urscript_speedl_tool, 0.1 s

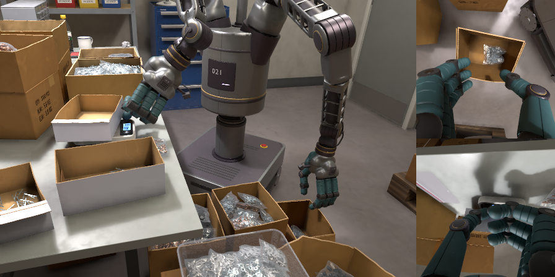R -255 433 996, -65 76 -3, 18 11 -98, 0, tips 0 0 232, 37 18 173, 0 18 173, -37 18 173. L 516 914 1187, -7 100 -5, -36 2 93, 80, tips 0 55 232, 37 -53 234, 0 -53 234, -37 -53 234. Camera 1239, 2 46 89, 100 -3 0

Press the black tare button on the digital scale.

speedl(in_tool([0.020, -0.001, 0.023, 0.00, 0.00, 0.00]), a=5) # right
rq_move(255) # right
set_thumb([0.000, 0.000, 0.000]) # right
set_index([0.000, 0.000, 0.000]) # right
set_middle([0.000, 0.000, 0.000]) # right
set_ring([0.000, 0.000, 0.000]) # right
speedl(in_tool([0.000, 0.000, 0.000, 0.00, 0.00, 0.00]), a=5) # left
rq_move(154) # left
set_thumb([0.000, 0.000, 0.000]) # left
set_index([0.000, 0.000, 0.000]) # left
set_middle([0.000, 0.000, 0.000]) # left
set_ring([0.000, 0.000, 0.000]) # left
